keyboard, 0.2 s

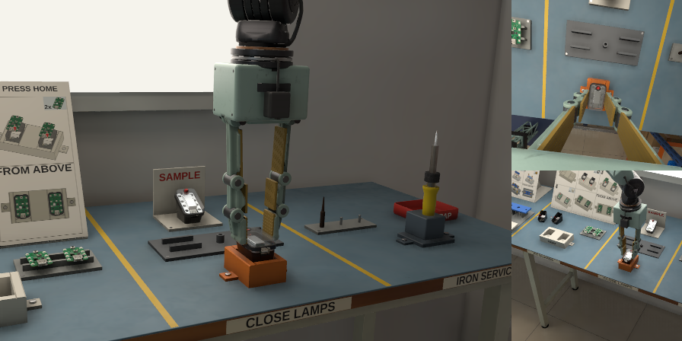R 10 269 860, 0 100 0, 89 0 45, 41. Camera 350, 1 21 98, 100 -4 0

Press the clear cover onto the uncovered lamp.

> d1 f8 x9
